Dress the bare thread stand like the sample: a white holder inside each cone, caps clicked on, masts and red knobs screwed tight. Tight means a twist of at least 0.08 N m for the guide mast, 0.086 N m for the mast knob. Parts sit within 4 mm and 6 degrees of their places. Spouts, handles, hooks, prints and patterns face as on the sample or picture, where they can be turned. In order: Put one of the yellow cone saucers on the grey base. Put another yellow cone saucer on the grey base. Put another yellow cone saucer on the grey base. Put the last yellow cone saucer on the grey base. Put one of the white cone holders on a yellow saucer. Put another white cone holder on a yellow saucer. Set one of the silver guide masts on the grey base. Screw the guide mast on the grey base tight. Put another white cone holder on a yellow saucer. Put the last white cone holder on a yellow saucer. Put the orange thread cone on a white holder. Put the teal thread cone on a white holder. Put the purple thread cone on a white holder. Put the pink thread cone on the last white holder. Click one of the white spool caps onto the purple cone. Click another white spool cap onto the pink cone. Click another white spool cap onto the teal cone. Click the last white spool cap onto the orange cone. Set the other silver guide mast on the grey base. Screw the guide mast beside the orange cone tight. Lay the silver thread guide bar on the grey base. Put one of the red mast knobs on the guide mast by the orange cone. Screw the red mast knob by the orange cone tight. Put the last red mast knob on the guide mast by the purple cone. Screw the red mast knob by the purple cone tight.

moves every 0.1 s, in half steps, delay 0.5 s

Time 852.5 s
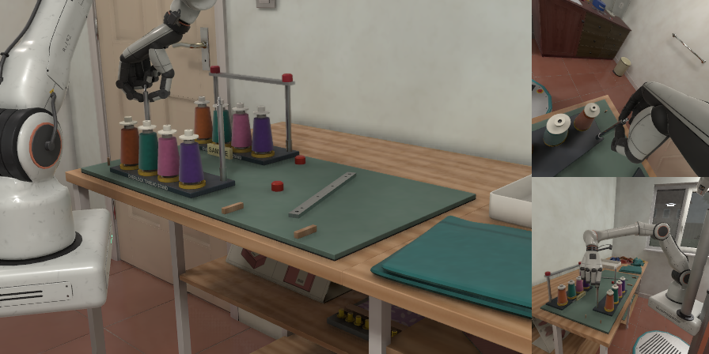C517 R425581677500600497406501533000t523551654i526581655m509562601r486557590l470556581e416498580

R498496496504556496500m500500496l500501497
R499496494502554496500t502505498i501496499m500501497r499502498
R498496496500548498500
R498496496502544498500
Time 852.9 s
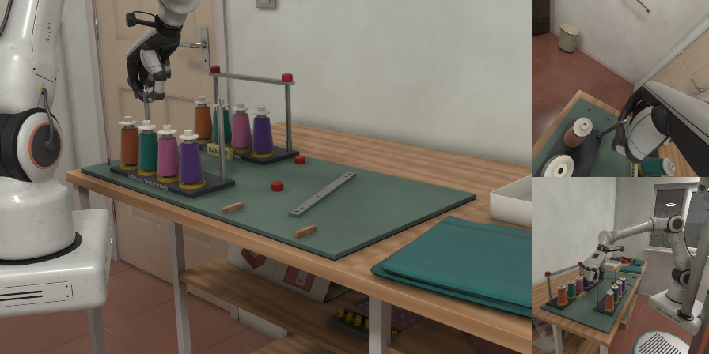C517 R426581677499600498446502584000t523551654i526581655m509562595r486558585l470557577e409487562

R498496496502542498500m500501499r500502499
R498496496500540498500
R498496496500542498500
R498496496500542496500
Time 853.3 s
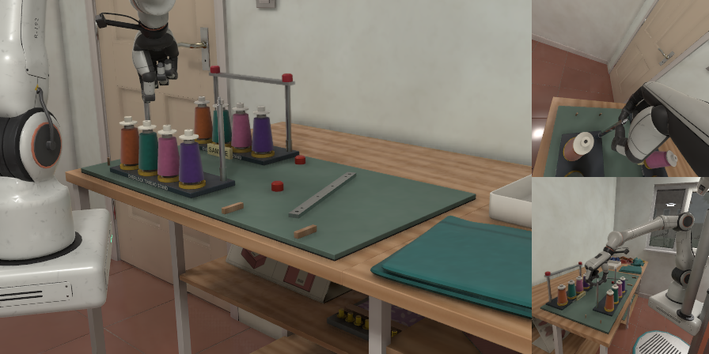C517 R426581676500600499487501599000t524552654i526581656m509563590r486559581l469559573e403484552

R498498496500542496500
R498498496500542498500
R498496498500544498500
R498498498498544498500
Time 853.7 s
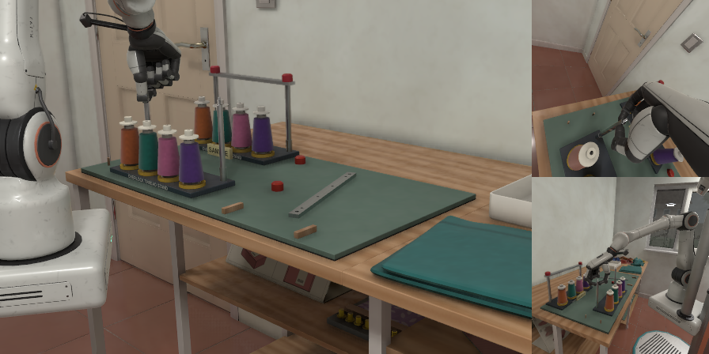C517 R426581676499600499519501598000t524552654i526581656m509564589r486561580l469559573e400483548

R498498496498558498500
R498496496498574498500
R498498496498584498500
R496498498498588498500
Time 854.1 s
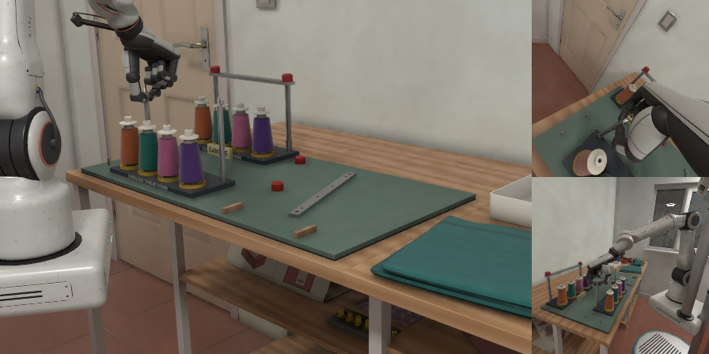C517 R426581675499600500548500588000t524552654i526581656m509564589r486561580l469559572e398482547

R496496498498592498500
R496498498498592498500
R496498500498594498500
R496498500496594500500
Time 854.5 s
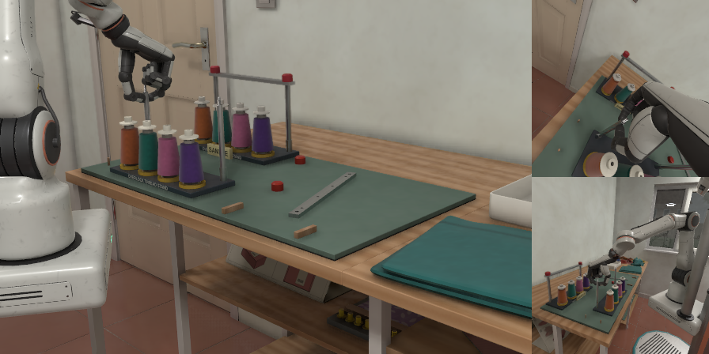C517 R426581675499600500581501559000t524552654i526581656m509564589r486561580l469559572e396484553

R498498500498592502500
R498498500498586502500t501506498i500495497
R500498500498576502500
R500498500498566502500
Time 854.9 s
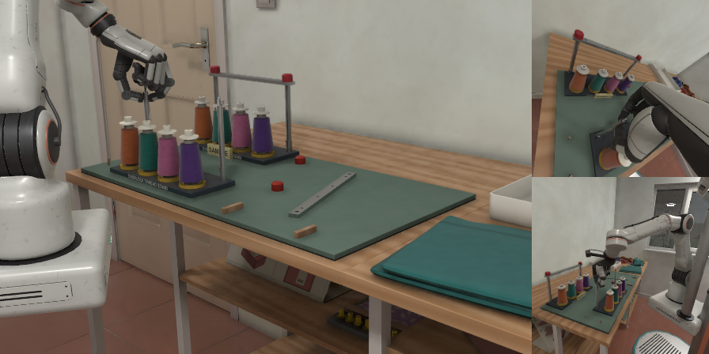C517 R425581674500600501600500495000t524551654i526580656m509564589r486561580l469559572e394490570

R500498498498560500500
R502500498500540500500
R502500498
hold
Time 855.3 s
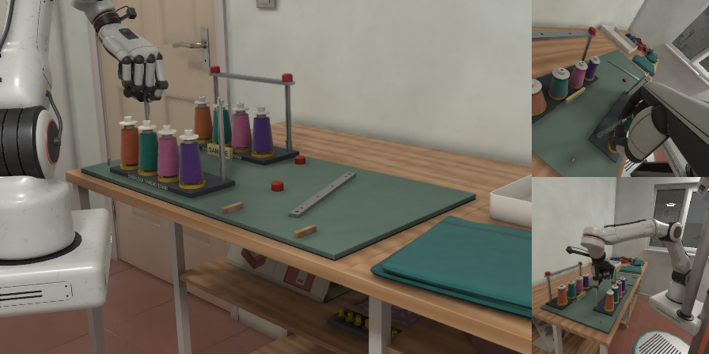C517 R424581675501600500574500433000t524551655i526580656m509564589r486561580l469559572e395503590

hold
Rt501503499i500498499
Rt500501500i500499500
R502498496500496502500t500499500i500501500
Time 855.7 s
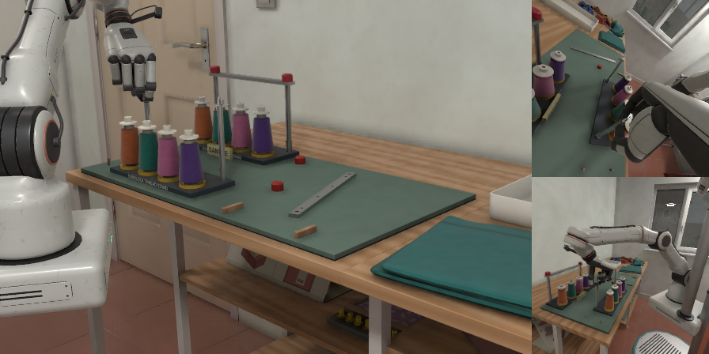C517 R424581675501600500541499409000t524551655i526580656m509564589r486561580l469559572e398513600

R502500496500488502500t500498500i500502500
R504500496500466500500i500502500
R502498496500442500500t501498500i500503500
R500496496502430500500
R502496496502420498500
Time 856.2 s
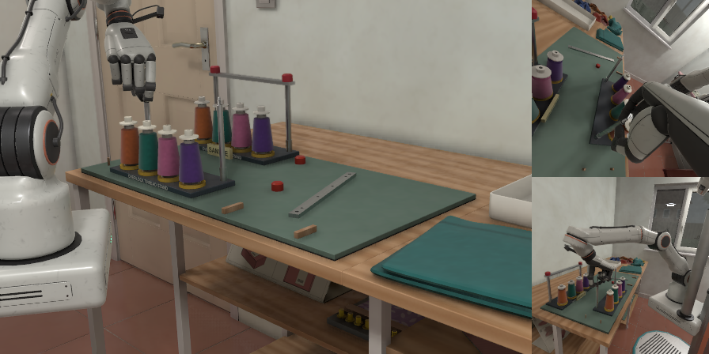C517 R424581675500600500541499409000t523550655i526580656m509564589r486561580l469559572e399513600

R504494496502414498500m500499502r500499501l500499501
R502494498502410500500t500500499m500499505r500498503l500499502
R502496498502408500500r500499502
R502496498502406500500i499501500m500499508r500500505l501499502
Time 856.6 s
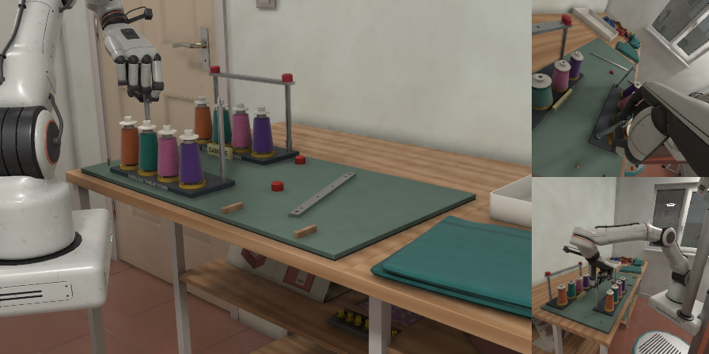C517 R424581675499600499567499426005t524548655i526583656m509564589r486561580l469559572e397508595

R502494498504406500500t500501500i499501501m500499508r500499506l501498508
R504494498504410500500m500500503r500499504
R502496498504414500500m499500503r500500503
R502496500504420500500m499499505r500500503l501500503
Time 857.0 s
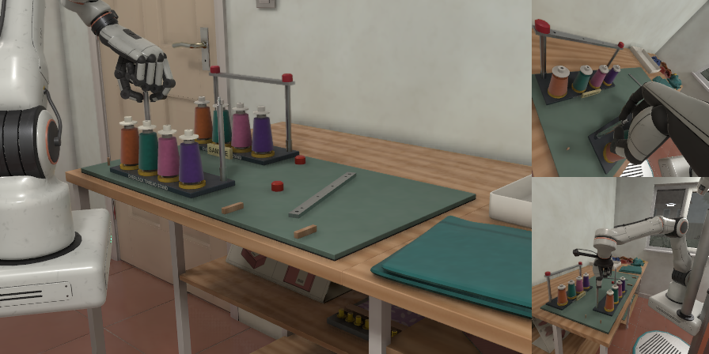C517 R425581675500600498598500481005t524547655i526584656m509563592r486560582l469558574e394494578

R502496500504430500500
R502496500504444500500m500500503r500500503l501500502
R502496500504454500500m500501502r500499502
R502496500502458500500r500499502
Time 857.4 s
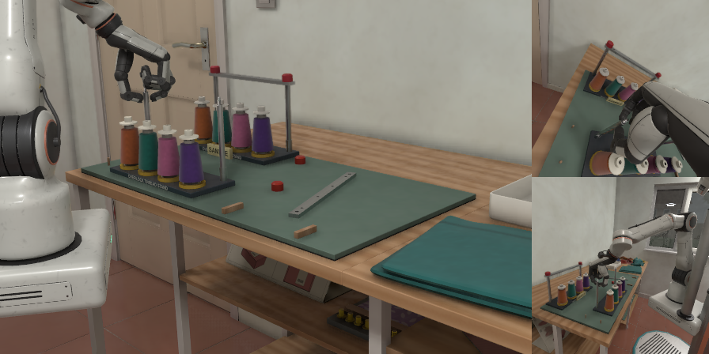C517 R426581675500600498588501548004t524548655i525585657m509562599r486559588l469556581e396485559

R502496498502458502500r500499502
R502498498502458502500
R502498500502458502500
R502498500502458502500
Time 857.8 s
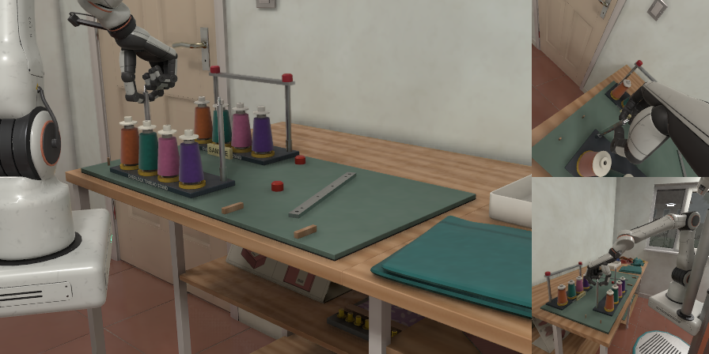C517 R426581675501600498555501584004t524548655i525586657m509561604r486559591l470556584e397483549

R502498500502458502500
R502496500502458502500
R500496500500458502500
R500498500500452502500
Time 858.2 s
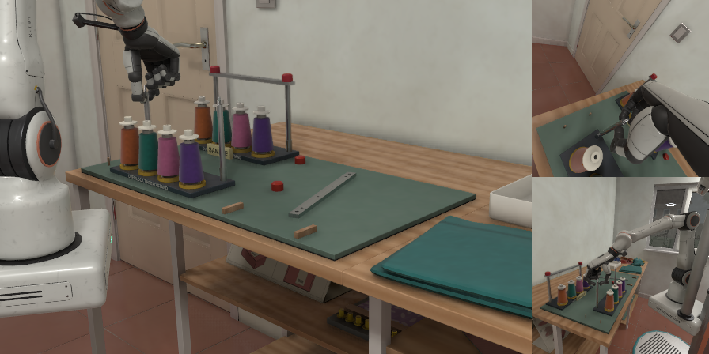C517 R426581676501600499526501597004t524548655i525586657m509561605r486558593l470556585e399482547

R498498502502446502500
R498498502502446502500
R500498502500440502500
R498498500498430502500i501500500
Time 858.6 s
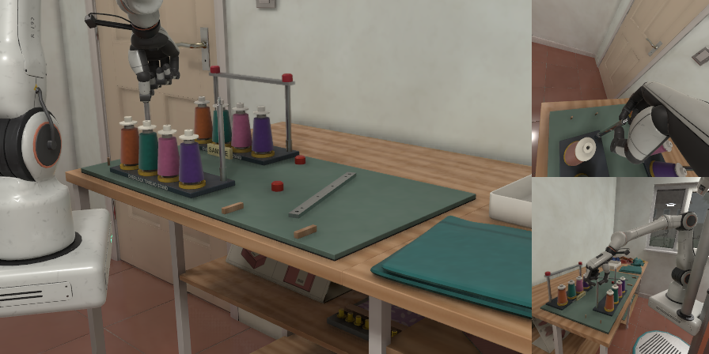C517 R426581676501600499495501600004t524548655i525586657m509561605r486558593l470556585e401483550

R498500500498420502500
R496500500500414504500i500500499
R496500500498410504500
R498500500498408502500i499500500
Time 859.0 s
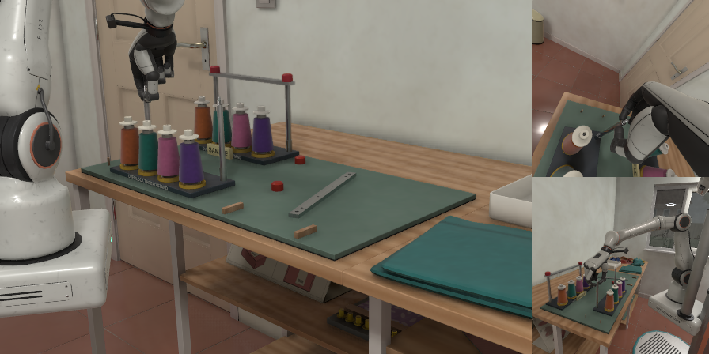C517 R426581677501600500457501590004t524548655i525586657m509561605r486558593l470556585e405485556

R496500500496412502500
R496498498496418502500
R496500498496446502500
R496500498
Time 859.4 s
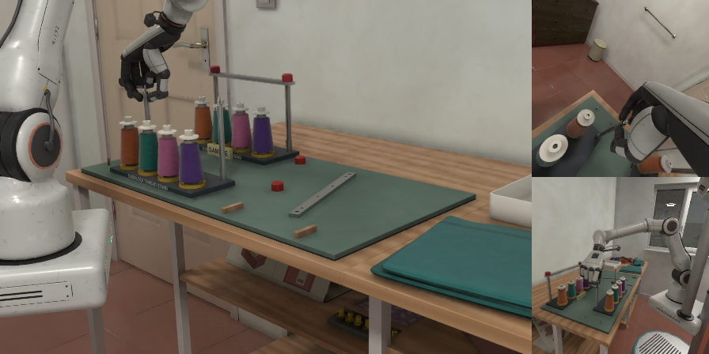C517 R425581677501600501409501541004t524548655i526586656m509562605r486558593l470556585e415495575

hold
hold
Rt500502500i500498500
R500498498498502500500t500505500i500495500
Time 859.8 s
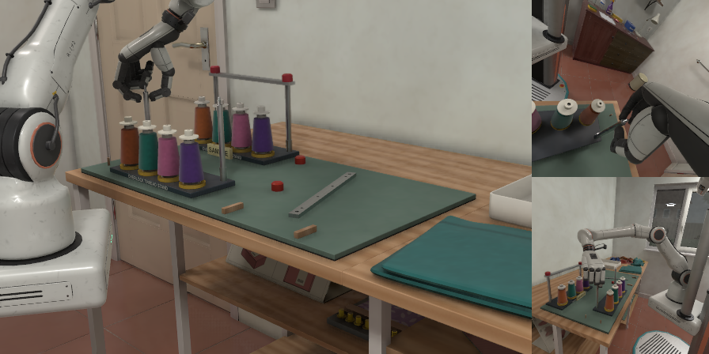C517 R424581677500600502401500488004t524548655i525586657m509562605r486558593l470556585e418505588

R500498498500506500500t501500500i501495500
R500498498500516500500t500500499i500499499
R500498496500544500500t500502498i500499498m500500498r500500498l500500498
R502498498500572498500t500505498i500497498m500500495r500500496l501500496
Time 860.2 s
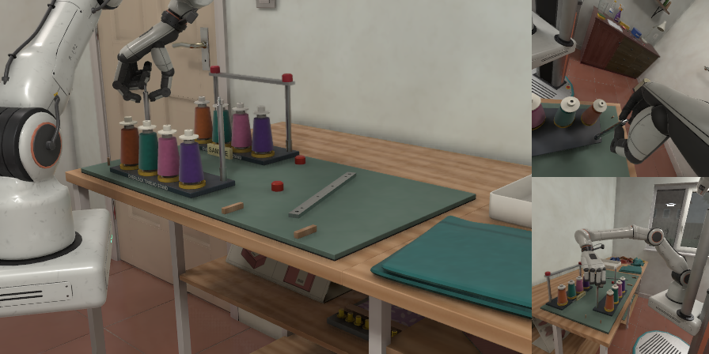C517 R424581677500600500401500485004t524548655i525586657m509562605r486558593l470556585e418508591

R502496496502590498500t501505498i501497498r500500496
R502494496504594498500t501505499i500497499m500500495r500500496l501501496
R503494494504590498500m500500496r499500496l501501496
R503494494504588498500i500497499m500500496r499500496
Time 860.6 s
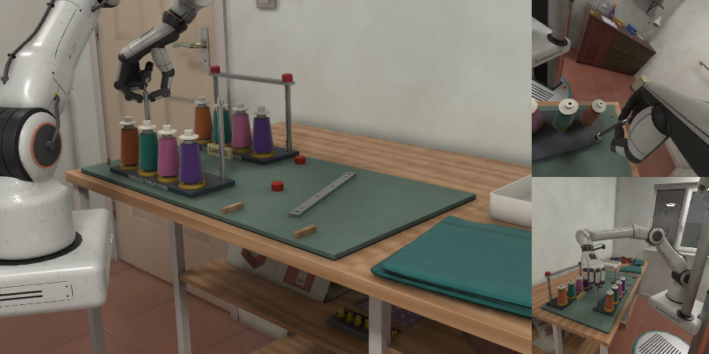C517 R424581677500600499400500494002t524549655i526582657m509562605r486558593l470556584e418507590

R501496494506584499500t502505498m500500496r500501496l500501497
R501496494506572499500i501496499m500500496r500501496l500500497
R500496496504560496500m500500496r500501496l500501497
R498496496502556496500t502505498m500500496l500501497
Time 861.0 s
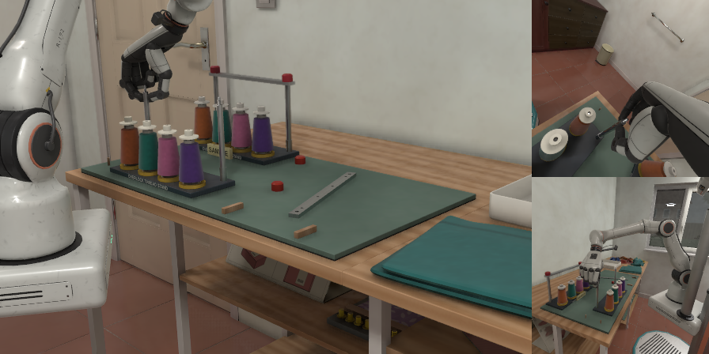C517 R425581677500600497417502556000t523551654i526581655m509562599r486557588l470556579e415495575

R499496494500554496500m500501497r499502498
R499496494500548498500m500502498r499502498l500501498
R498496496502544498500
R498496496502542496500m500501499r500502499
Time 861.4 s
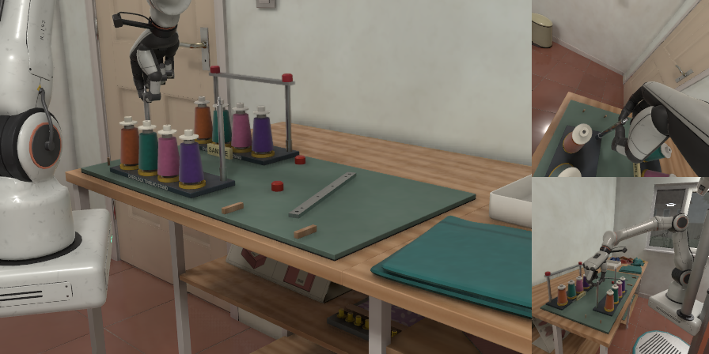C517 R426581677499600499462501593000t523551654i526581656m509562594r486558583l470557575e407486559

R498496496500540496500
R498496496500540498500
R498496496500542498500
R498498496500542498500
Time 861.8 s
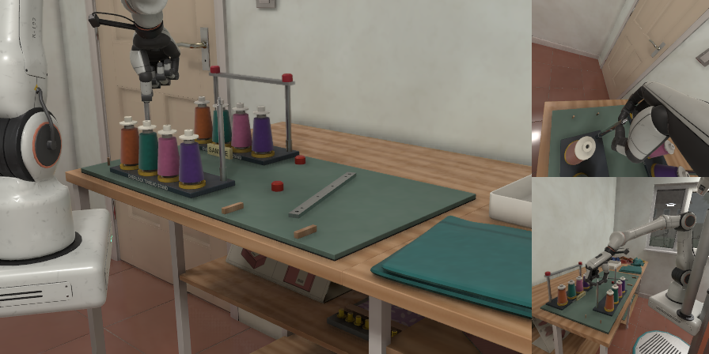C517 R426581676499600499499501600000t524552654i526581656m509563590r486560580l469559572e402483551

R498498496500542498500
R498496496498542498500
R498496498498544496500
R498498498498558496500
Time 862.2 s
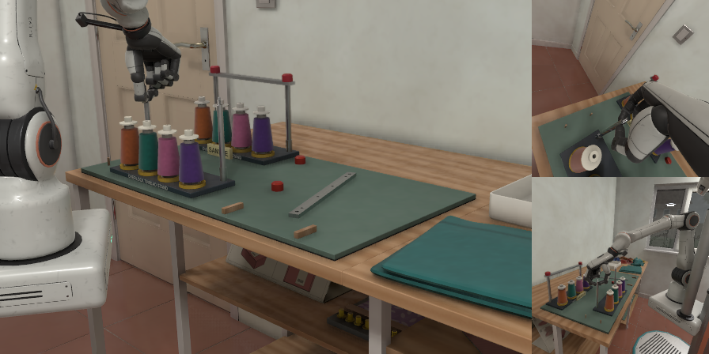C517 R426581676499600499530501595000t524552654i526581656m509564589r486561580l469559572e399482548

R498498496500574498500
R496498496500582498500
R496496498498588498500
R496498500496592498500
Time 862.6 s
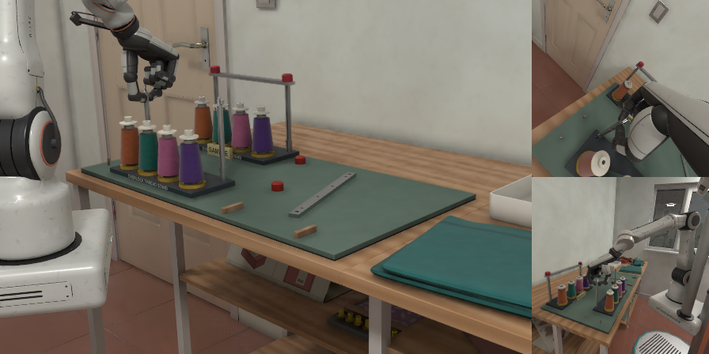C517 R426581675499600499559501581000t524552654i526581656m509564589r486561580l469559572e398482548

R496498500496594498500
R496498500496594500500
R496498502496592500500
R498500502496592500500
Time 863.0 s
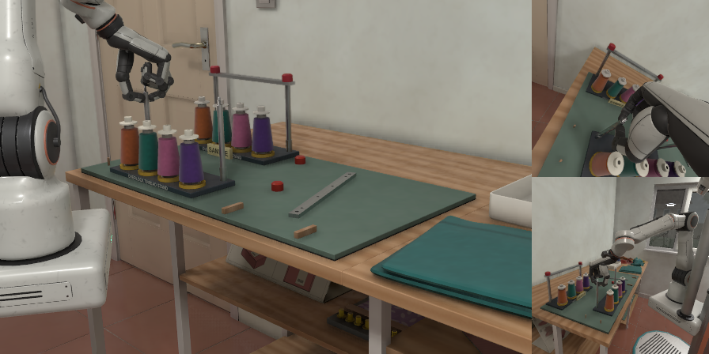C517 R426581674499600501593500538000t523552654i526581656m509564589r486561580l469559572e396484556

R498500502498586500500
R500500502498576502500
R502500500498566502500
R502500500498560502500t504505498i500496498
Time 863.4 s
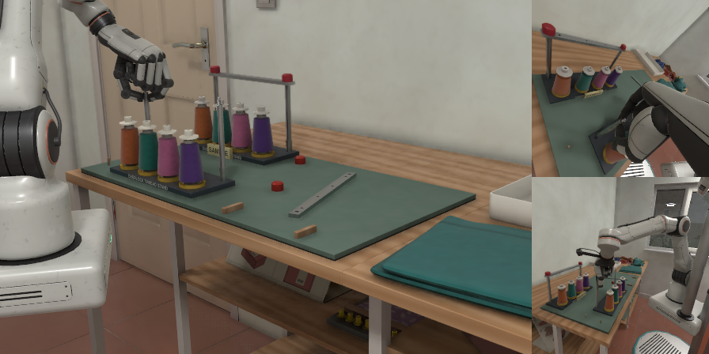C517 R425580674500600501595500469000t523552654i526580656m509564589r486561580l469559572e394492575

R502502500498540502500
R504502498500516502500
hold
hold
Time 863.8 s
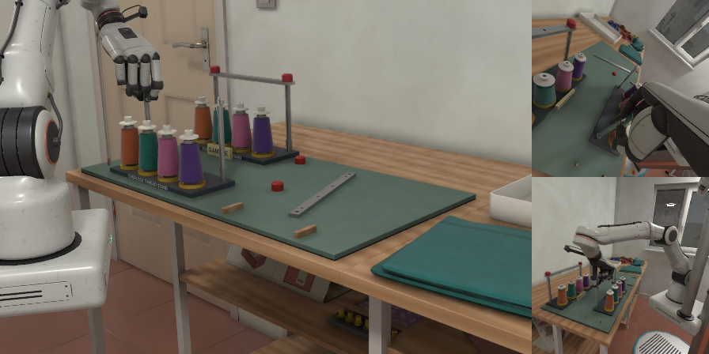C517 R424580675501600500560500420000t523552654i526580656m509564589r486561580l469559572e396506593

Rt503504499i501497499
R506500499500498500500t501501500i500499500
R506500499500494500500t500499500i500501500
R504502496500488500500t500499500
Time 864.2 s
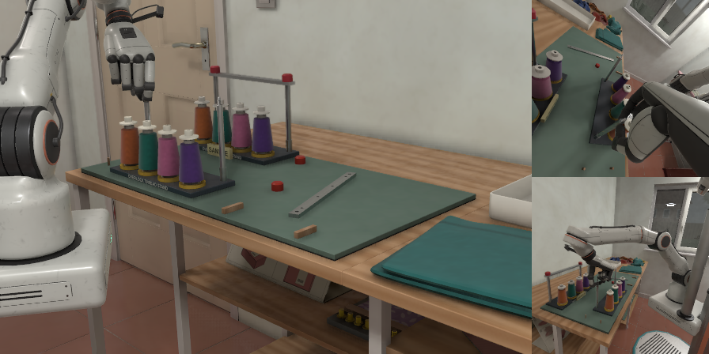C517 R423580675501600500540500408000t523552654i526580656m509564589r486561580l469559572e399513600

R506500497498466500500t500498500i500502500
R504498496500444502500t501498500i500502500
R503496494500430502500i500502500
R503496494502420500500t501499499
R502496496502414498500
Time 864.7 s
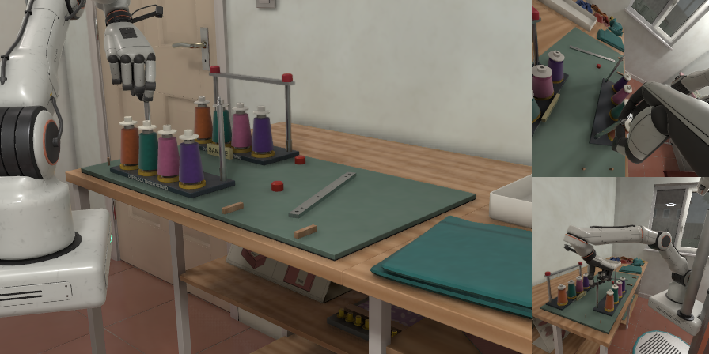C517 R424580675501600500543500410000t523551654i526581656m509564589r486561580l469559572e398513600

R502496498502410498500
R504496498502408500500
R504494498502406500500t500501500i500501500m500499505r500499502l500499502
R504494498502406500500t500500501m500498509r500500505l500497507
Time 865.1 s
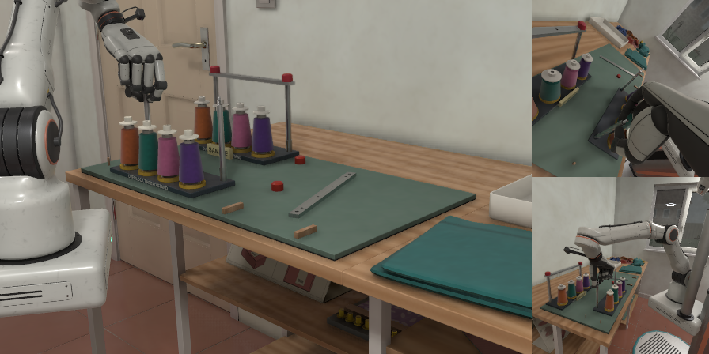C517 R425581675500600499577499436004t524548655i526583656m509564589r486561580l469559572e396505592

R502496498504408500500i499501500m500498510r500499506
R502496498504416500500m500500508r500499504l500499503
R502496498504420500500t501500500i500501500m500500503r500496506l501500502
R502496500504430500500m500500503r500497505l501500502
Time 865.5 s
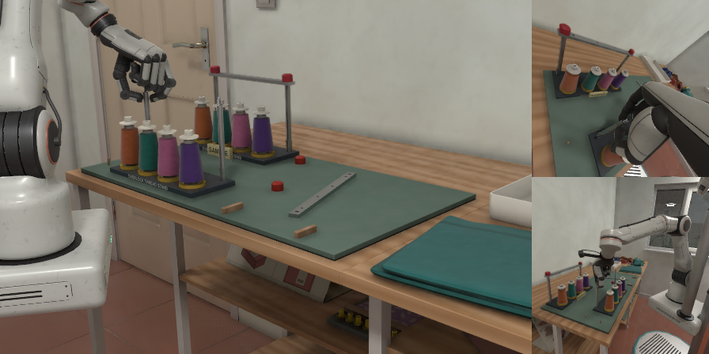C517 R425581675500600498600500499004t524548654i526583656m509564589r486561580l469559572e394491573

R504496500504444500500m500500503r500499506
R504496500502454500500m500500503r500500503l501500502
R502496498502456502500m500500503r500500503l501500502
R502496498502456502500l500500502
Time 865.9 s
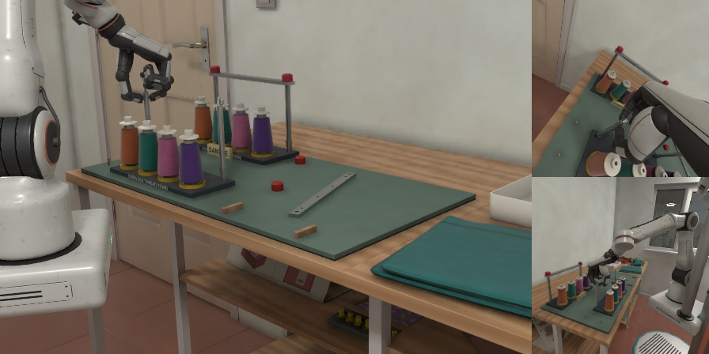C517 R425581675500600498580501561004t524548655i525585656m509562601r486559586l468556578e396484555

R504498500502458500500l500500503
R502498500502460500500
R502498500502460502500
R502498500502458502500l501499501
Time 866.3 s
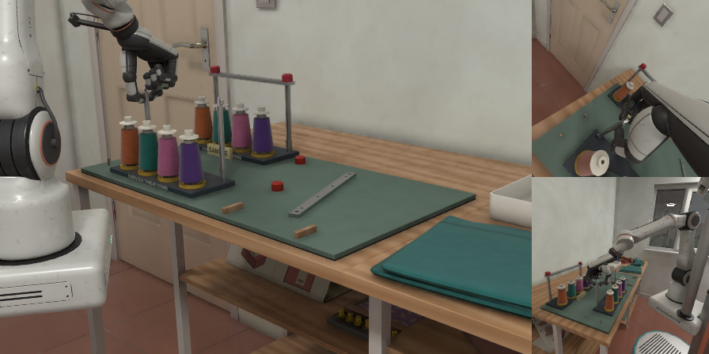C517 R426581675501600498548501588004t524548654i526586656m509562604r486557593l470556581e398483548

R502498500500458502500
R500496500500456502500
R500498500500452502500
R498498500502448502500
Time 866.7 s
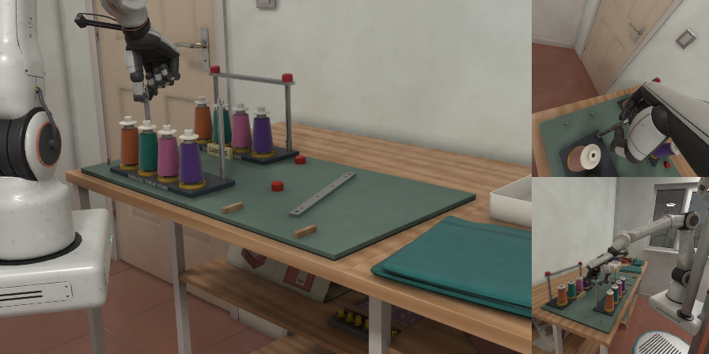C517 R426581676501600499518501598004t524548654i526586656m509561605r486557594l469556584e399482548

R498498500502444502500
R500498500500438502500
R498498502498428504500
R498500502498420504500
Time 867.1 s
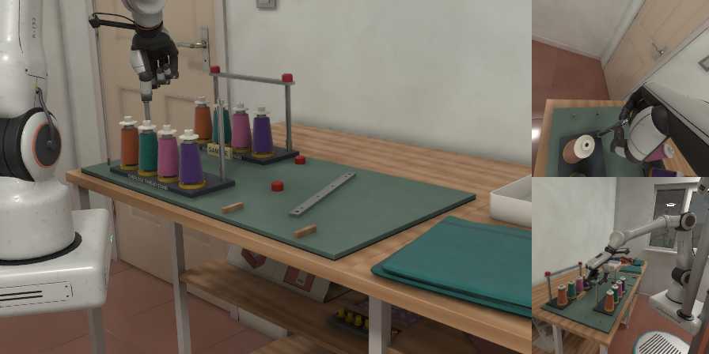C517 R426581676501600499486501599004t525548654i526586656m509561605r486557594l470555585e402483551

R498500500498414502500
R496500498498410502500
R496500500498412504500
R496500500498422504500
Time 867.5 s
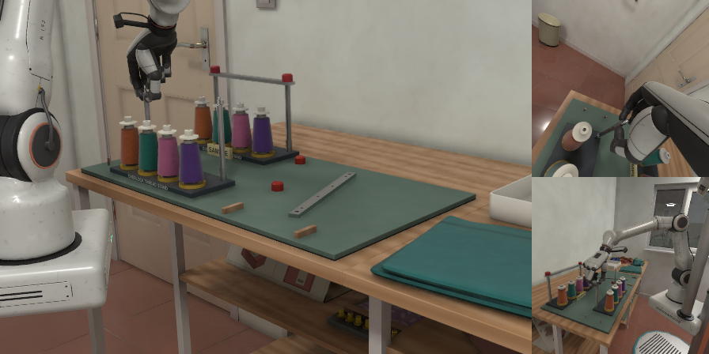C517 R426581677502600500445501584004t525548654i526586656m509561605r486557594l470555585e407486559

R496498498496436502500
R496498496496452502500
R498500498496466502500
R498500498496480500500
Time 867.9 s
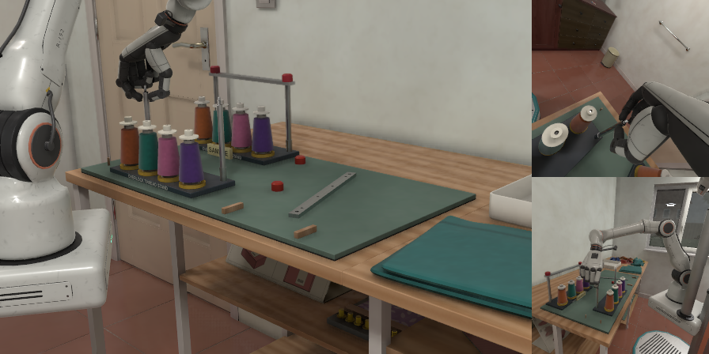C517 R425581677501600501406501534004t525548654i526586656m509561605r486557594l470555585e415495575

hold
R498498498498498500500
hold
hold
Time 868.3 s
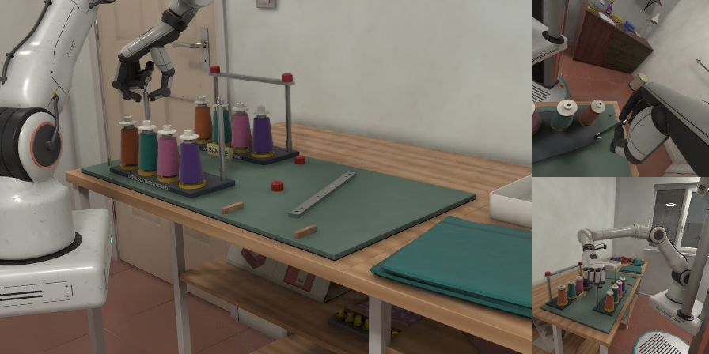C517 R424581677500600501400500491004t525548654i526586656m509561605r486557594l470555585e418505588

hold
Rt500505500i500496500
hold
Rt500499500i500496500
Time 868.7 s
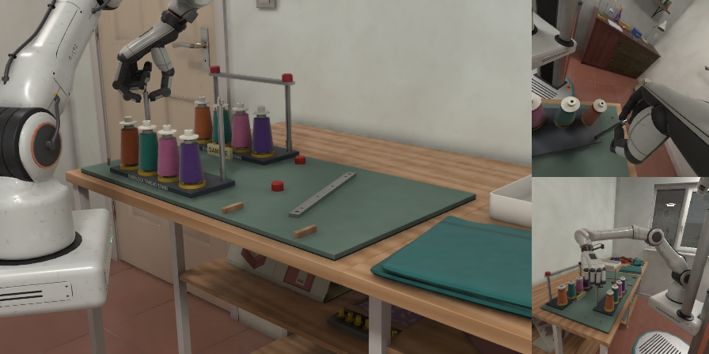C517 R424581677500600499401500484004t525548654i526586656m509561605r486557594l470555585e418509592

Ri500495501
hold
Ri500498500
Rt500506498i501496497m500500499r500500498l500501498
Rt501512495i502491493m500500496r500500496l501500496
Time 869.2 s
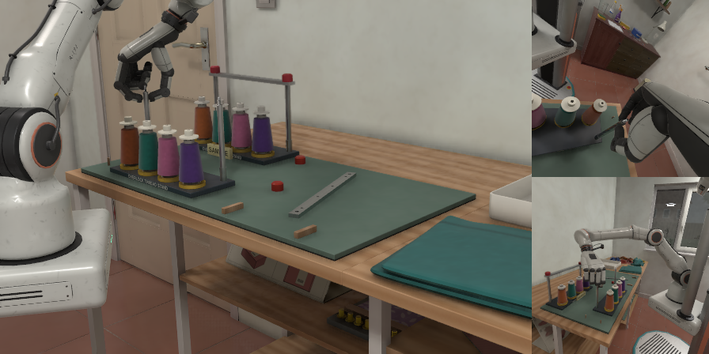C517 R424581677500600499401500484000t524550655i526582656m509561605r486557594l470555585e418509592

Rt502516493i503486491m500499495r500500496l501501496
Rm500500495r500500496l501501496
Rt502515494i503486493m500500495r500500496l501501496
Rm500500495r500500496
R500496496500504500500m500500496r500501496l500501497
